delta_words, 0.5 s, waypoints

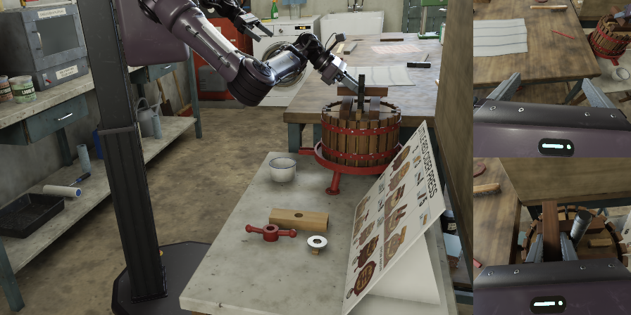R 345 351 1250, 74 63 -24, -31 0 -95, 27. L 94 247 1771, 72 57 -39, -47 0 -88, 110. Base. Camera 624, -3 40 92, 100 7 0

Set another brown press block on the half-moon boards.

R down 12 open 15 L right 0 tipaway 0 B500500500
